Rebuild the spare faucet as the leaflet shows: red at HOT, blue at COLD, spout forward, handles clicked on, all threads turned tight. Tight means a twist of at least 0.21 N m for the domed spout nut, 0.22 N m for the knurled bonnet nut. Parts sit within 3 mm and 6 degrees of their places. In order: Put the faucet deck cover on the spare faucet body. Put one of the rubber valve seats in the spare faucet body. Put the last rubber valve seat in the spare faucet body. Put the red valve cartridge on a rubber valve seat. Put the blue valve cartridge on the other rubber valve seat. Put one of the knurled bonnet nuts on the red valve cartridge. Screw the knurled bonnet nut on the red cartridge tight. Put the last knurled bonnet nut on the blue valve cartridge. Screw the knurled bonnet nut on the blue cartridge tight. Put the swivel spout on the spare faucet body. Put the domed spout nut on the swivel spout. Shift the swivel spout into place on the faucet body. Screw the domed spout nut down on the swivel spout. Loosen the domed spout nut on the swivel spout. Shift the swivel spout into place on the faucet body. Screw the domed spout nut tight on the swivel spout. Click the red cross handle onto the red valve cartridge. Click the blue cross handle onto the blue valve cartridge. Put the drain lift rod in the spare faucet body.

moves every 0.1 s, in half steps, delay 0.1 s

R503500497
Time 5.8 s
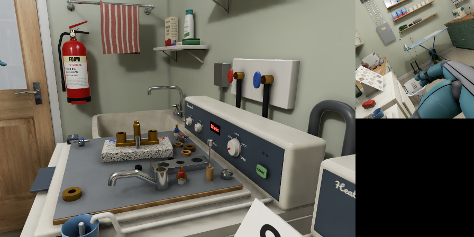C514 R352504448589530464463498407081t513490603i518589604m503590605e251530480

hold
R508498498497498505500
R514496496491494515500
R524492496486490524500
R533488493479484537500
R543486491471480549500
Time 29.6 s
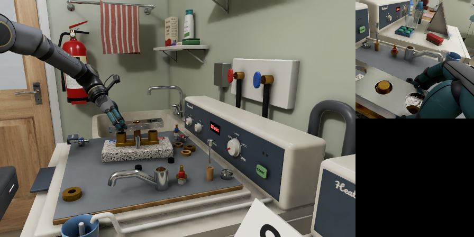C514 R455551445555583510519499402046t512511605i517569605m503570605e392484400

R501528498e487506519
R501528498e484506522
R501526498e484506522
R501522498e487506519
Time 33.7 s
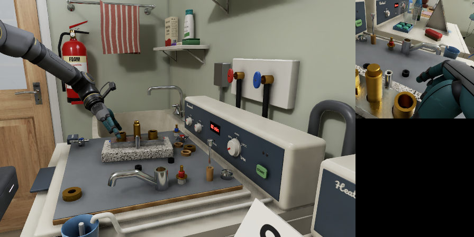C514 R451557444555583510519499402061t512490603i513589604m505537567e383483405

hold
hold
Rm500500499
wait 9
R512476491499492502500t500504501i499491502
R523454483499480502500t500509502i499485502
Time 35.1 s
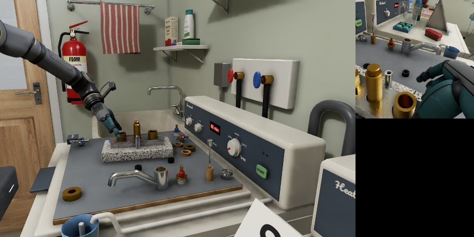C514 R451557444555583510519499402061t512489603i513589604m505536562e383483405

R545438465501470503500t500512501i500484501
R565434449501462504500t500513500i500488500
R587442436499456504500t500510500i500490500
R601454426499452504500t500510500i500495500
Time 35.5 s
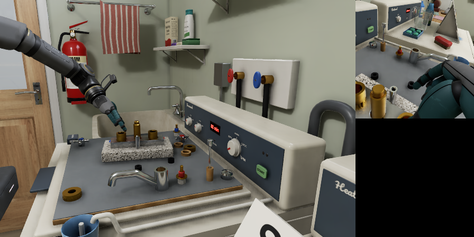C514 R456550441552584517532500405040t513501605i513572605m505536562e382479398

R609472423499448504500t500511500i500495500
R614492422499448504500t500499500i500499500
R612522428499448504500t501506499i501489498m500500499
R602548437497450501500t500500499i500497500m501500500
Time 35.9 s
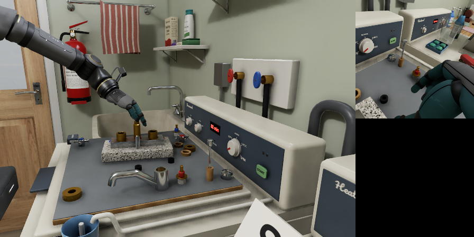C514 R473544430543585529556500417027t513512605i513565605m505536562e382475388

R582572456497452501500t500504500m500500501
R559584473499456502500t500505500i500497500m500500501
R539584491499466502500t501516498i502485497m500500498
R526572503t500501500i500499500m500500499
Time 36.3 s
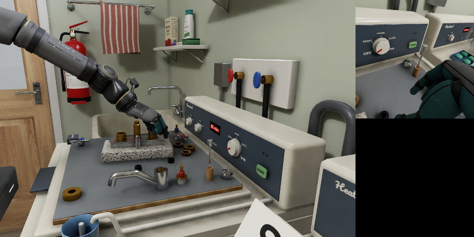C514 R487553423533587538576500435022t513514604i513561605m505536563e389477388

R517550506500490500500i499506501m500500501
Rt499494501m500500501
hold
Ri500502500
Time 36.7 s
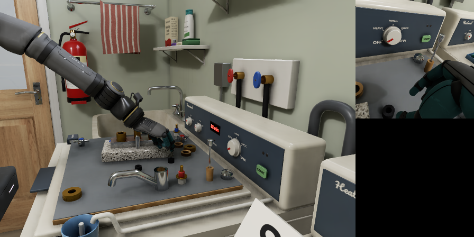C514 R490563423529587540582500442019t513517604i513561605m505536562e393480391

R500500500
hold
R502502501
R506514507
R512530515
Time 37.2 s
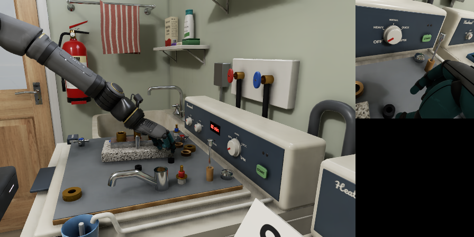C514 R490563424529587541582500442021t513516605i513563605m505536562e394480392

R516544521
R518550521
R515544518
R511536517
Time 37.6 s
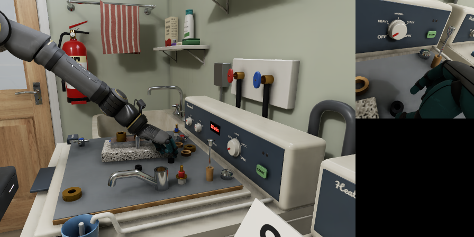C514 R492569426529587540582500442021t513516605i513563605m505536562e397484396

R507522509
R505512504
hold
hold
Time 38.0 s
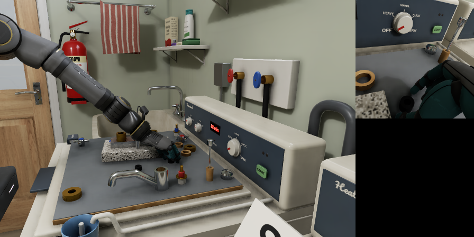C514 R493573428529587541582500442021t513516605i513563605m505536562e398487399

hold
Rt500504500i500497500
Rt500506500i500495500
Ri500495500
Rt500505500i500495500
Rt500505500i500494500
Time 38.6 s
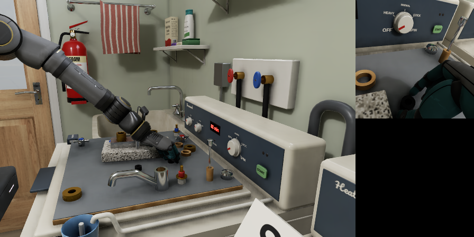C514 R493574429529587541582500442015t513521605i513559605m505536562e399487399

Ri500494500
Rt500504500i500494500
Rt500501500i500497500
Rt500506498i501494498
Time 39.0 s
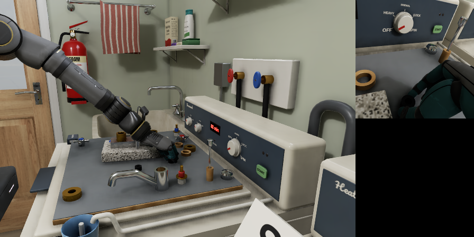C514 R493574429529587541582500442008t513524605i513553606m505536562e399487399

Rt501511496i502490496m500500497
R500498500t501515495i502487495
R500484500t501512497i502489497
R499468502499500502500t500507498i501494498m500500497
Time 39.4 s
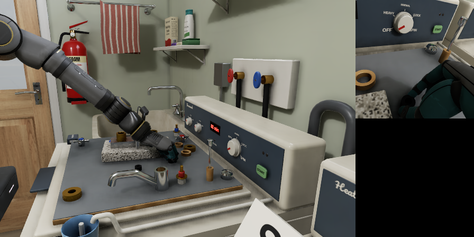C514 R493574429529587540582500442006t513526604i513552605m506536560e399487399

R496446505497500503500t500505499i501495499
R491428512493500506500m500500497
R481412527491498507500m500500497
R469404544488498509500
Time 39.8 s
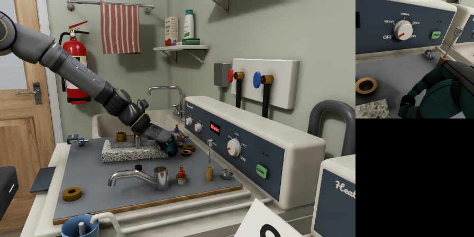C514 R493567430528588539582500442007t513525604i513553606m506537557e398484395

R453408564488498510500
R444420577486500510500
R440446582488500510500
R443472579488500509500t501507498i501493497m500501499
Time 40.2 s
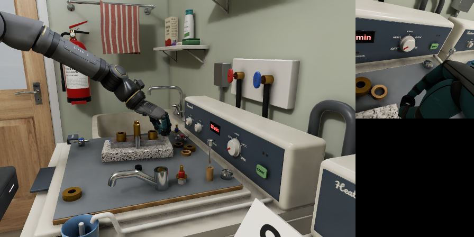C514 R486553438524591533582500443007t513525604i513552606m506537555e394481392

R457502559491500507500t500506499i500494498
R474522537
R487524517
Rm500500501
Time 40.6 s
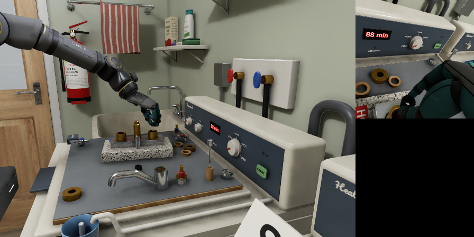C514 R479551448520594528582500443008t513525605i513552605m506538554e393482396

hold
hold
hold
R499504497
R498506495
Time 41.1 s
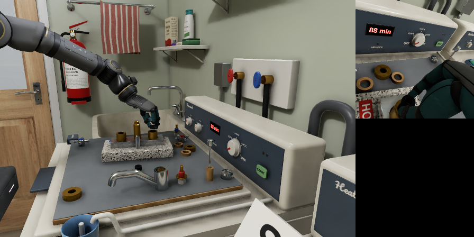C514 R478553449520594528582500443007t513525605i513552605m506537555e393483397

R498508495
R499508497
R501508498
hold
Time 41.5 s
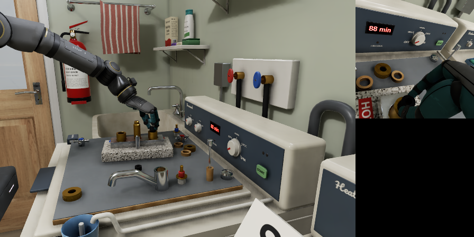C514 R478554449520594528582500443007t513525605i513552605m506537555e393483397

R503506499503500499500
R503504499508500496500
R501504498514500490500
R499504497520500486500t501507498
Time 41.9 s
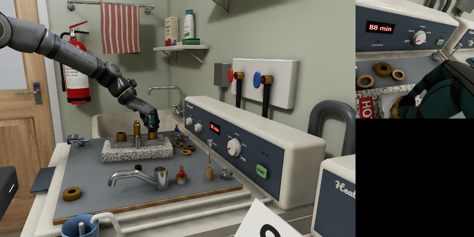C514 R478555449520593529582500443007t513525605i513552605m506537555e393483397

R498504495520500486500m500500499
R498506495517500487500i501493498
Rt501509497i501492497
R499504497508500496500t501510497i502490497m500500499
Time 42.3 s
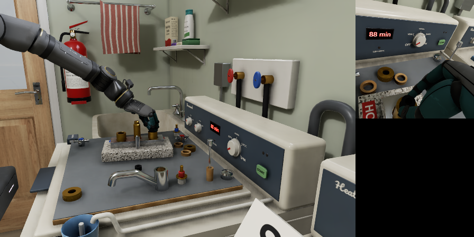C514 R478555449527588538582500443007t513525605i513552605m506537554e390481396

R499504497t501512496i502490497
Rt501513496i502488497
Rt501514496i501488496
Rt501513496m500500499
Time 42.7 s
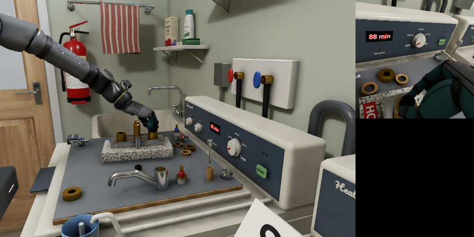C514 R477555449529586541582500443007t513526604i514552605m506537553e389480396

Rt501510497i501491497
Rt500503499i501497499m500501500
Rt500499500i500501500m500500501
Rt500499500i500502500
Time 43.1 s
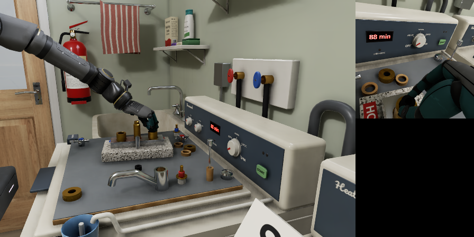C514 R477555449529586541582500443007t513525604i513552605m506538553e389480396

Rt500499500i500503500
Rt500498500i500504501
Rt500495500i500507501m500500501
Ri499508501m500499504
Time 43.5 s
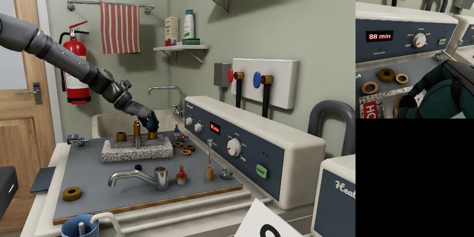C514 R477555449529586541582500443010t513523604i514553605m506537554e389480396

Rt500497500i499509501m500499506
Ri499504500m500499506
R501496498i499500500m499500505
R498488495i500498500
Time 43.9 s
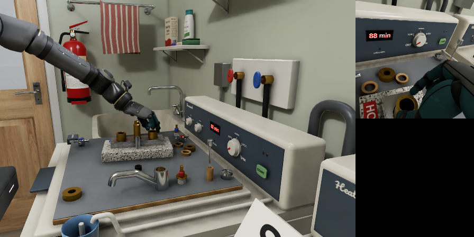C514 R477556449529587541582500443018t513519604i513561606m506536559e389480396

R495476490
R491462484
R488454481
R490462486
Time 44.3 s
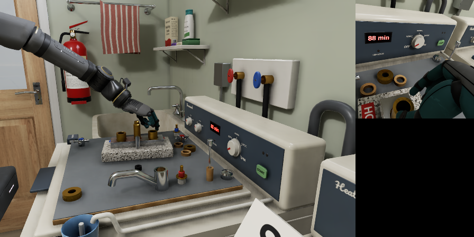C514 R477553448529587541582500443017t513518604i513560606m505536562e388479394

hold
hold
hold
hold
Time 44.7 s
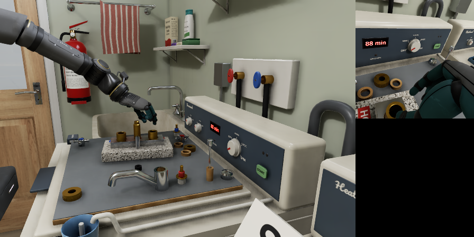C514 R475548446529587541582500443017t513518604i513560606m505536562e386477391

R495484483500506500500t500498500i500502500
R488470468500512500500i500503500
R476472442500518500500t500498500
R467488422500522500500
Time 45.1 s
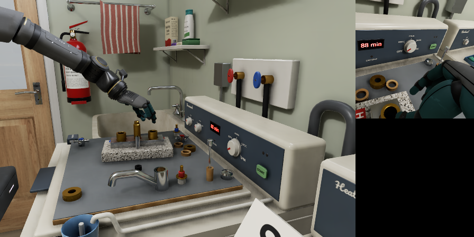C514 R474546443530586540580500440020t513517604i513562606m505536562e385476390

R459512402499526502500
R457530391499530502500
R458544387499532502500
R461554392500532500500
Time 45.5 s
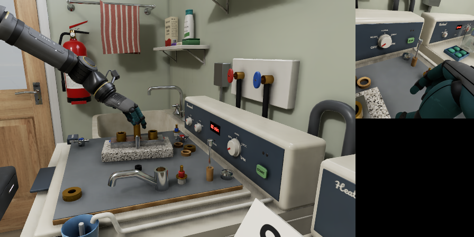C514 R468547428535586536571500429021t513516604i513563606m505536562e379473384

R469562405498530499500
R478564426498526499500
R493564455499518502500
R508556479499512502500
